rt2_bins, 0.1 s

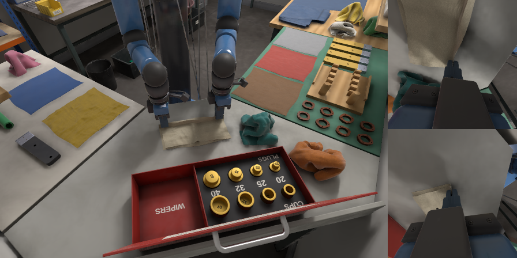R 431 -193 26, 1 0 -100, -99 15 -1, 2. L 463 21 26, 2 -1 -100, -99 14 -2, 2. Base. Camera 969 -246 625, -61 19 -77, 33 95 -2

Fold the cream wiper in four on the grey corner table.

0 131 128 133 128 126 129 252 131 128 133 128 125 128 253 128 128 128
